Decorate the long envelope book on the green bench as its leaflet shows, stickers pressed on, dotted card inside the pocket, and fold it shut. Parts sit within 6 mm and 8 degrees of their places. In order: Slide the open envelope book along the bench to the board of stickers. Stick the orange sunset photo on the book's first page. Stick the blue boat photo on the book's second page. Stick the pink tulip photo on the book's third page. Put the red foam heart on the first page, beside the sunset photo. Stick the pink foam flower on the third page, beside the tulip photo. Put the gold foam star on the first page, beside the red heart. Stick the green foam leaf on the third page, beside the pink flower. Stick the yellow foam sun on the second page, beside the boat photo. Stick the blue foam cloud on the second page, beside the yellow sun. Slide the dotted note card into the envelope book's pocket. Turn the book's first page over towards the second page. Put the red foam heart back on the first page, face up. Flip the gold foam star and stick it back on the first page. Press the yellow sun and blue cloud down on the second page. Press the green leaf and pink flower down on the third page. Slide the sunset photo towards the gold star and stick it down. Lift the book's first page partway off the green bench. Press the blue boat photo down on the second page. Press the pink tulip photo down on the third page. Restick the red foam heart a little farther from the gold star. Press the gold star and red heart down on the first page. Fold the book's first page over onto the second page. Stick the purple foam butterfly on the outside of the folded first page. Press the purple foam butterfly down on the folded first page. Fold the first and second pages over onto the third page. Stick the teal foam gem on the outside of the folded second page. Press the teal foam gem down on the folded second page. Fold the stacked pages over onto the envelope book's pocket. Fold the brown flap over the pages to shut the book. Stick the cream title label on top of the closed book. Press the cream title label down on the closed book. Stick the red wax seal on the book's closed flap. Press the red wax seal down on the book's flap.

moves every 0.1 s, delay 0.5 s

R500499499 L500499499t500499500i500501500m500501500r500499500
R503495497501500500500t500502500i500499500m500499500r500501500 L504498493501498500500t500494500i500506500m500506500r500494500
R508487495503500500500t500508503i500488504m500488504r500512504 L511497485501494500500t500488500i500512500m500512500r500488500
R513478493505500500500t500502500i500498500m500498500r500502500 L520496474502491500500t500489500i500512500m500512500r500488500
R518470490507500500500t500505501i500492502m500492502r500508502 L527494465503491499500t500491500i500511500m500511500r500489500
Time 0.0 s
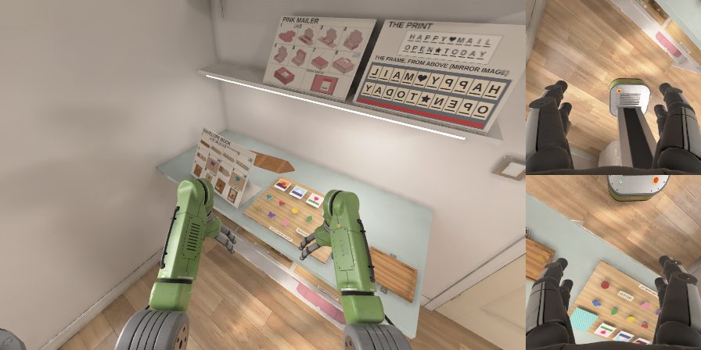C540 R551665340500600500400500505126t518426647i518574647m482574647r482426647e549618264 L454658343500600500600500496126t518574647i518426647m482426647r482574647e451613268 E502540

R518470490507500499500t500513503i500480504m500480504r500520504e504497489 L531493459503492499500t500494500i500511500m500511500r500489500
R515476492505500499500t500500499i500500499m500500499r500500499 L532494459503492499500t500495500i500511500m500511500r500489500
R509485495t500506501i500491501m500491501r500509501 L531495460502492499500t500495500i500511500m500511500r500489500
R503493499501500500500t500491497i500513496m500513496r500487496 L531494461502492498500t500493500i500504500m500504500r500496500
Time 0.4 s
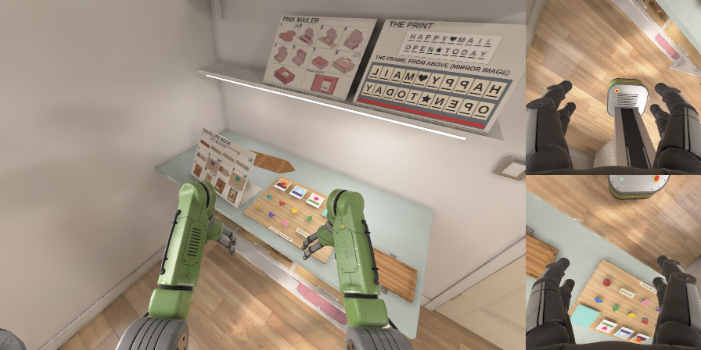C541 R554661338500600504400500504120t518431648i518567649m482567649r482433649e550617260 L459657337500600502600500503110t518563647i518437647m482437647r482563647e452614261 E502540

Rt500494498i500510497m500510497r500490497 L531495461502492498500t500492500i500504500m500504500r500496500
L531495460502492498500t500491500i500503500m500503500r500497500
Re501503503 L531494458502492498500t500499500i500508500m500508500r500492500e490513485
L532494458502492498500t500489500i500525497m500525497r500475497
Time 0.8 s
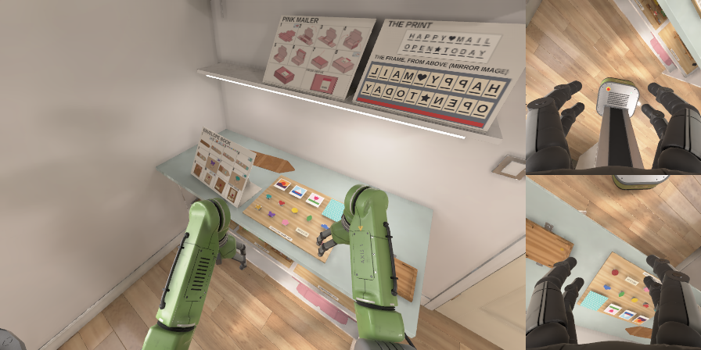C540 R561649336501599512400500504109t518436649i518560650m482560650r482440650e551615257 L472654321501600507599498515090t518556647i518450647m482450647r482550647e451617247 E502540

L528495464502491498500t500499500i500500499m500500499r500500499
L522496471501491498500t500491499i500506499m500506499r500494499
L514498482500486497500t500503500i500487501m500487501r500513501
L506500492499479496500
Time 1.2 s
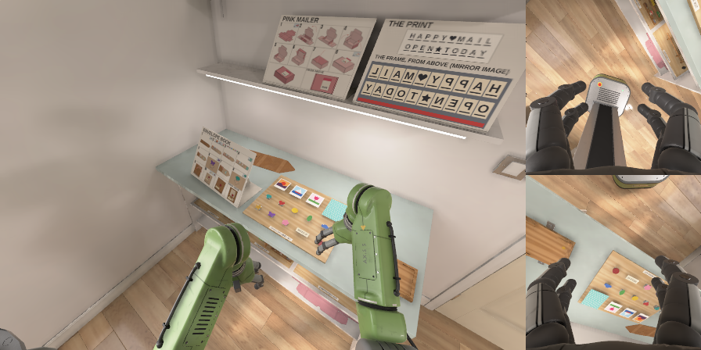C540 R561649336501599512400500504123t518430647i518569647m482569647r482431647e551615257 L484651307502599511597496525077t518547647i518454647m482454647r482546647e449619238 E502540

L502500498499471495500e501499501
L500500499498464494500i500497500m500497500r500503500
L500500499498459493500e500499500
Re500503502 L500499499499455493500e500498500
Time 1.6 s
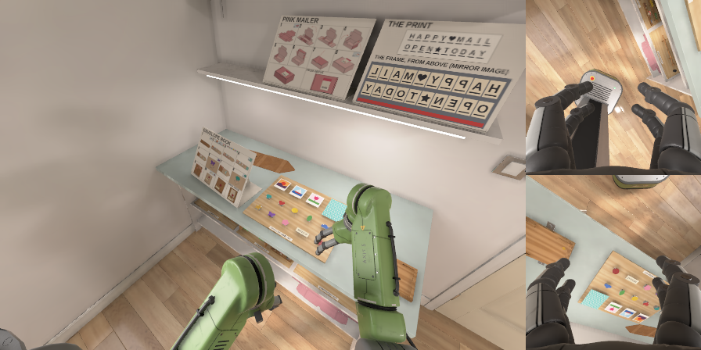C540 R561649336501599512400500504124t518430647i518570647m482570647r482430647e551615257 L494649293502599515592492538062t518541647i518463646m482463646r482537646e444622235 E502540

L500499499499451493500e500497500
L500500499498448492500e500499500
L500500499498447492500e500500500
L499500499499446492500e500500500
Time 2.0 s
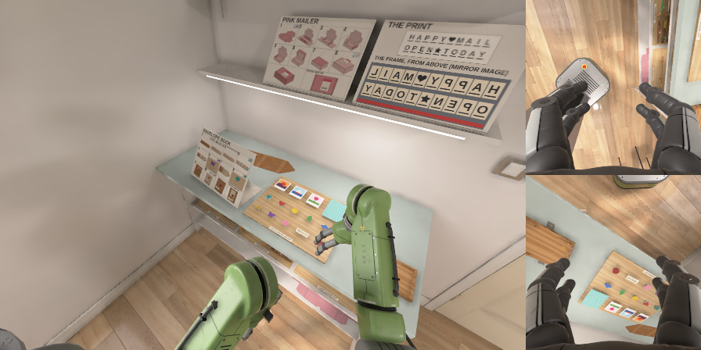C540 R561650336501599512400500504124t518430647i518570647m482570647r482430647e551616257 L495650292503599515558486580073t518545647i518455647m482455647r482545647e444624235 E502540

L499499499499447492500
L500499499498449492500e501502501
L500499499498453493500e500499500
L500500499499457494500e499498499
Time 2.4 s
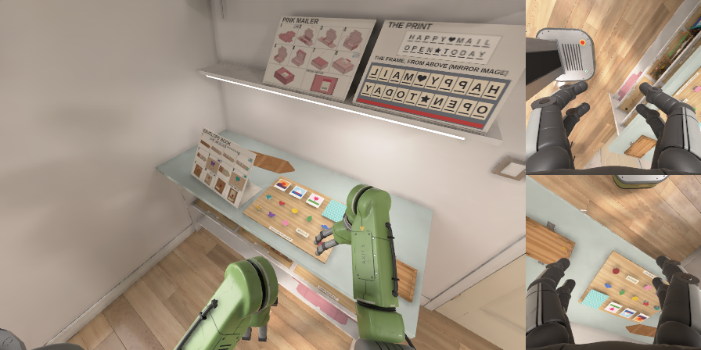C540 R561650336501599512400500505124t518430647i518570647m482570647r482430647e551616257 L495650292503599514496486599073t518545647i518455647m482455647r482545647e444623235 E502540

L500500499499462495500
L500500498499468495500e499499499
L500500499500479496500
L499500499500491498500
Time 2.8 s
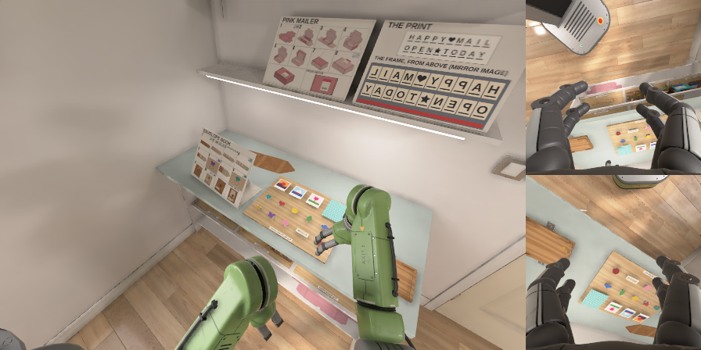C540 R561650336501599512400500504124t518430647i518570647m482570647r482430647e551617257 L495650293503599514428492569074t518545647i518455647m482455647r482545647e445624236 E502540

hold
L500499499500500500500
hold
hold
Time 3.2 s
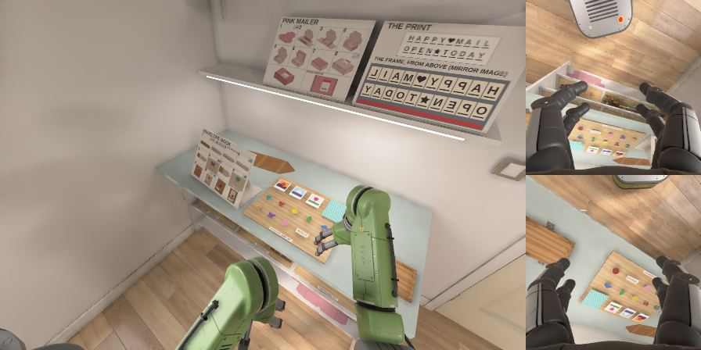C540 R561651336501599512400500504124t518430647i518570647m482570647r482430647e551617257 L495651292503599515402500521074t518545647i518455647m482455647r482545647e444624235 E502540

hold
hold
R500499498 L499499498
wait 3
B502501500
B506502500
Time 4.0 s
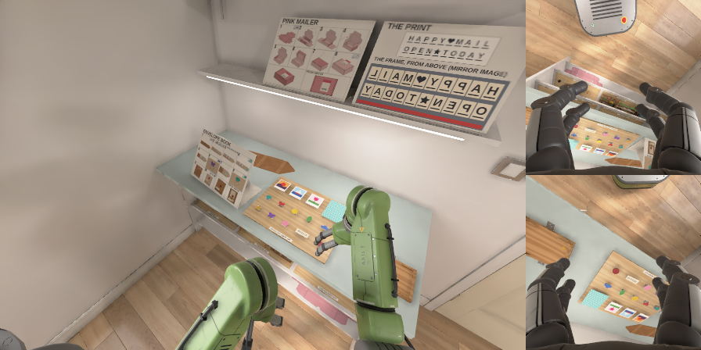C540 R561651336501599512400500504124t518430647i518570647m482570647r482430647e551617257 L495651293503599514402500519074t518545647i518455647m482455647r482545647e444624235 E502540

B513504500
R499500501 B520507500
B527509499
L498501503 B533511499
B539513500
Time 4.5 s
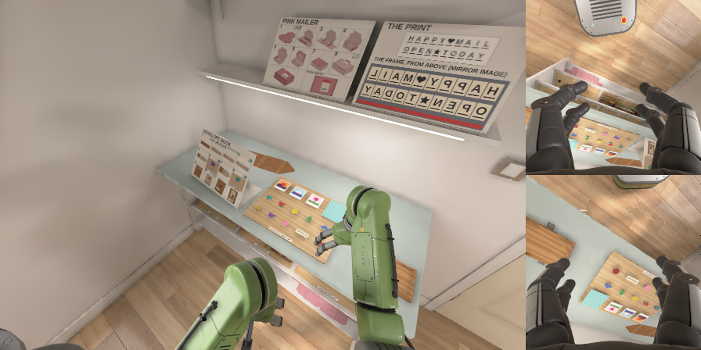C540 R561651336501599512400500504124t518430647i518570647m482570647r482430647e551617257 L495651292503599515402500519074t518545647i518455647m482455647r482545647e444624236 E502540

B544515500
B548516499
B552517499
B555518499
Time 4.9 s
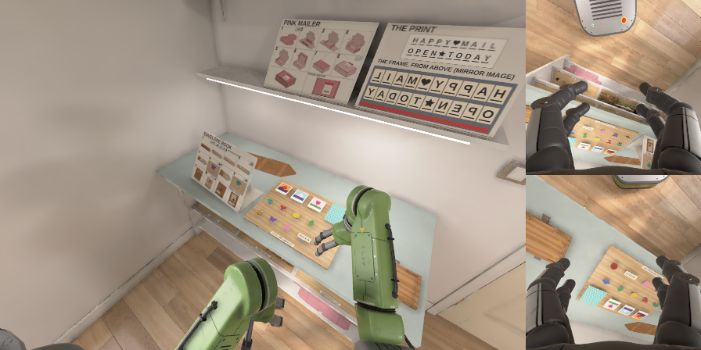C540 R561651336500599513400500504124t518430647i518570647m482570647r482430647e550617260 L495651293503599515402500519074t518545647i518455647m482455647r482545647e443624239 E502540

B558519499
B561520499
B562521500
B562521500
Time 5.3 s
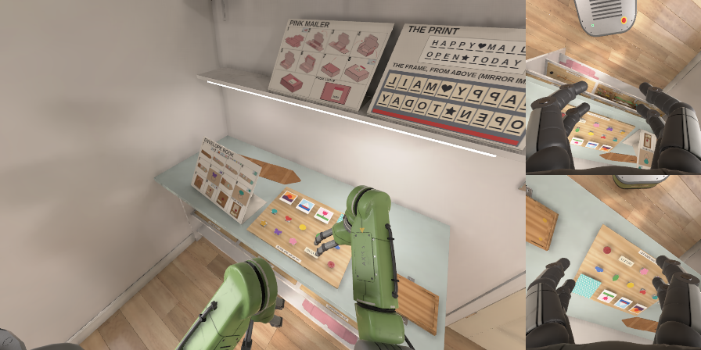C540 R561651336501599512400500504124t518430647i518570647m482570647r482430647e551617257 L495651292503599515402500519074t518545647i518455647m482455647r482545647e444624236 E502540

B562520499
L500499498 B562520499
B560520499
B557519499
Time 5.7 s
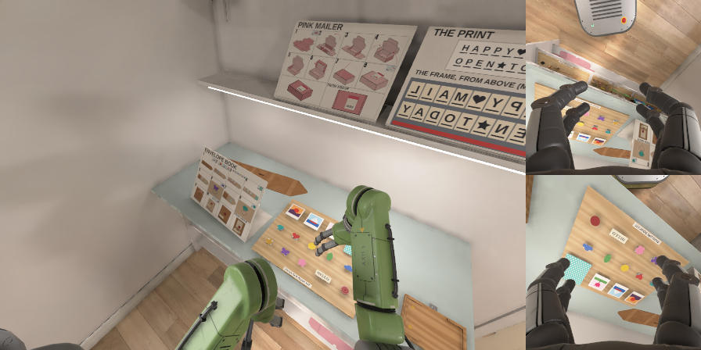C540 R561651336501599512400500504124t518430647i518570647m482570647r482430647e551617257 L495651292503599515402500519074t518545647i518455647m482455647r482545647e444624236 E502540

B553518499
B550516499
B546515500
B541514500
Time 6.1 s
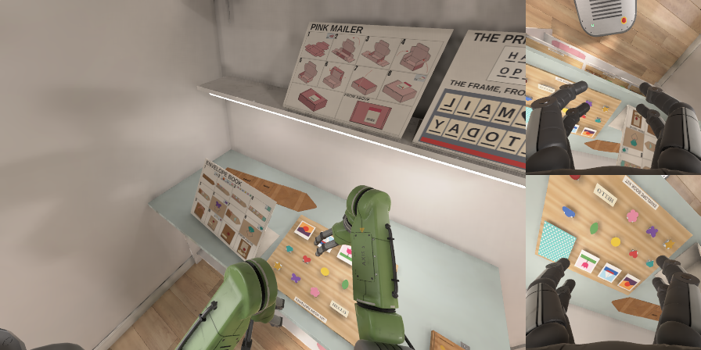C540 R561651336501599512400500504124t518430647i518570647m482570647r482430647e550617260 L495651292503599515402500519074t518545647i518455647m482455647r482545647e443624238 E502540

B535512499
B529509499
B523507500
B516506500
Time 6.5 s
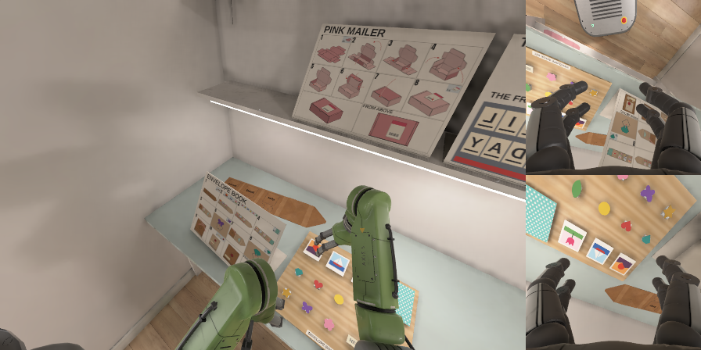C540 R561651335501599512400500504124t518430647i518570647m482570647r482430647e551617258 L495651292503599514402500520074t518545647i518455647m482455647r482545647e444624237 E502540

B510504500
hold
hold
hold
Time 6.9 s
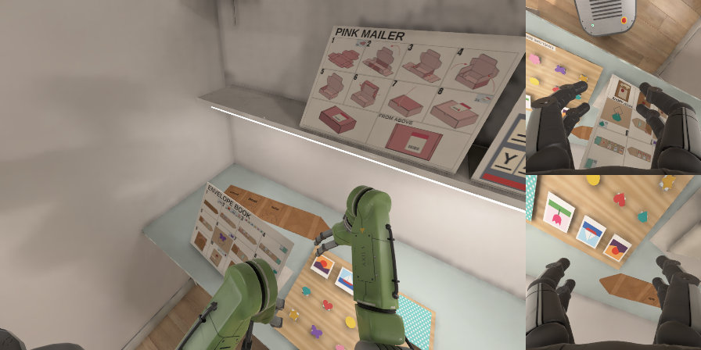C541 R561651335501599512400500504124t518430647i518570647m482570647r482430647e551617255 L495651291503599514402500519074t518545647i518455647m482455647r482545647e444624234 E502540

hold
hold
hold
hold
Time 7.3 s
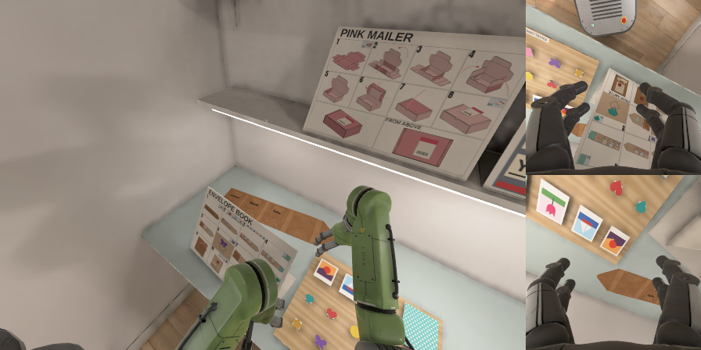C541 R561651335501599512400500504124t518430647i518570647m482570647r482430647e551617256 L495651291503599514402500519074t518545647i518455647m482455647r482545647e444624234 E502540

hold
hold
hold
R500502499 L500502499
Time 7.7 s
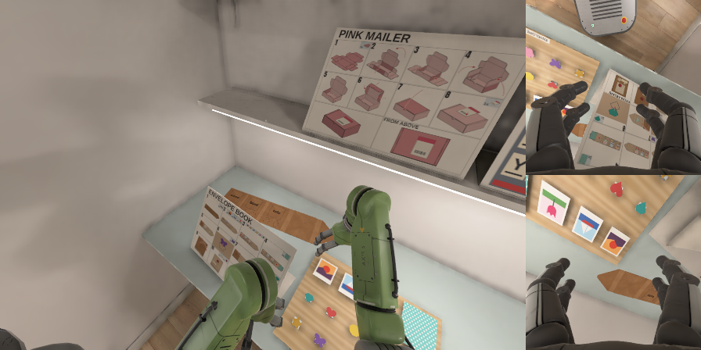C540 R561651336500599512400500504124t518430647i518570647m482570647r482430647e551617257 L495651292503599515402500519074t518545647i518455647m482455647r482545647e444624236 E502540

R500508499e500508500 L500508499e500508500
R500515499e500515500 L500515500e500516500
R500522499e500521500 L500522500e500522500
R499525500e500524500 L499525499e500525500
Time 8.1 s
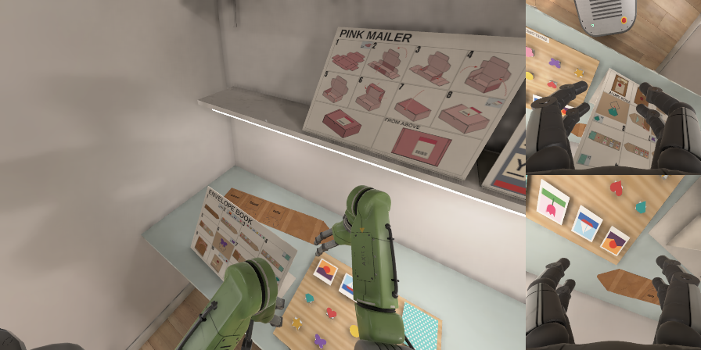C540 R561651336501599512400500504124t518430647i518570647m482570647r482430647e551617257 L495651292503599514402500519074t518545647i518455647m482455647r482545647e444624235 E502540

R499524499e500524500 L499524498e500525500
R499522499e500523500 L500523499e500523500
R500522499e500523500 L500522499e500522500
R500522499e500523500 L500522499e500522500
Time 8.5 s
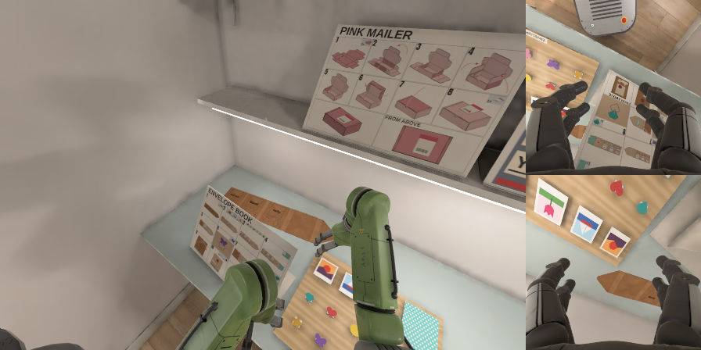C540 R561652336501599512400500504124t518430647i518570647m482570647r482430647e551617257 L495652292503599515402500519074t518545647i518455647m482455647r482545647e444625235 E502540

R500520499e500522500 L500521499e500522500
R500520499e500522500 L500521499e500522500
R500521499e500522500 L500521499e500522500
R500518499e500520500 L500518499e500519500
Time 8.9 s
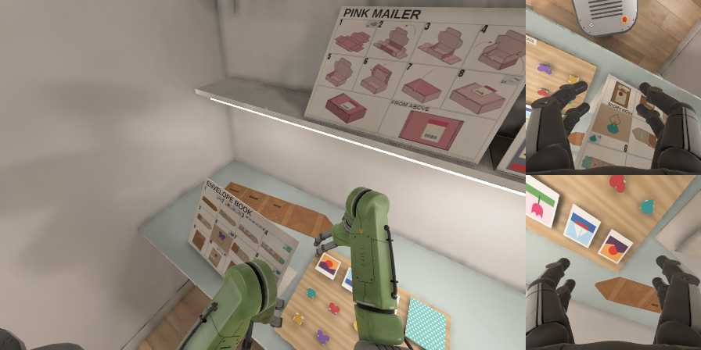C540 R561653336501599512400500505124t518430647i518570647m482570647r482430647e551619257 L495653292503599514402500519074t518545647i518455647m482455647r482545647e444627235 E502540

R499512499e501515501 L499512499e501514501
Le500506500
Re500502500 Le500501500
hold
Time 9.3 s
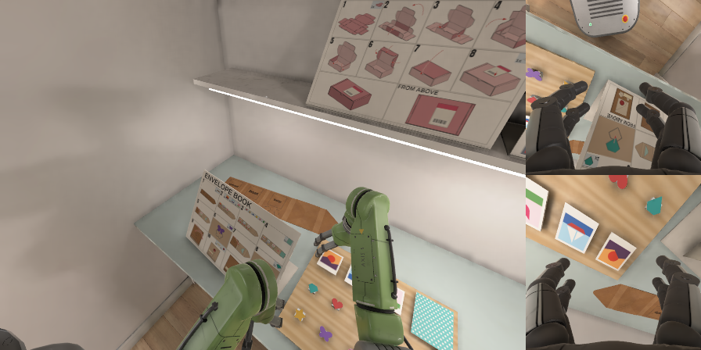C540 R561652336501599512400500504124t518430647i518570647m482570647r482430647e551619257 L495652292503599515402500519074t518545647i518455647m482455647r482545647e444627235 E502540

Re501501500 Le500501501
hold
L500500499 E500503
E497521
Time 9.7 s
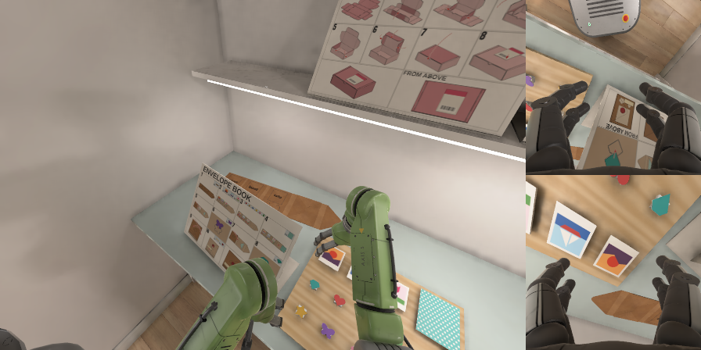C540 R561652336501599512400500505124t518430647i518570647m482570647r482430647e551618257 L495652292503599515402500519074t518545647i518455647m482455647r482545647e444625235 E502540

E494548
E491571
E491574
E493555
